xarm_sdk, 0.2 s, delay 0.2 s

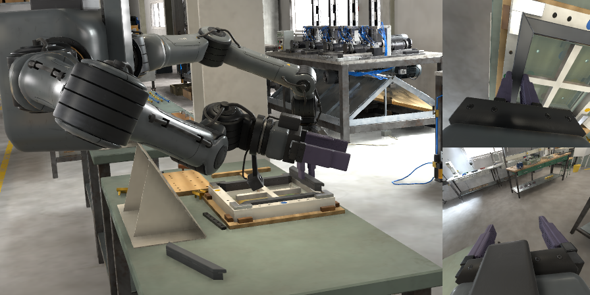R 536 -202 330, 97 0 -26, 0 -100 0, 94. L 455 631 88, 0 0 -100, -92 -39 0, 21. Base. Camera 508 -1308 575, -15 97 -20, 99 14 -6
right.set_servo_cartesian([536.1, -201.7, 330.1, 179.9, -75.0, 0.0])
right.set_gripper_position(850)
left.set_servo_cartesian([454.7, 630.9, 87.5, 179.9, 0.1, -67.0])
left.set_gripper_position(189)
base.move(0.0, 0.0, 0.0)

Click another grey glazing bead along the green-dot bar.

right.set_servo_cartesian([536.0, -201.5, 330.1, 179.9, -75.0, 0.0])
left.set_servo_cartesian([452.5, 629.8, 77.2, 180.2, -0.1, -67.3])
left.set_gripper_position(0)
base.move(0.1, 0.1, 0.0)
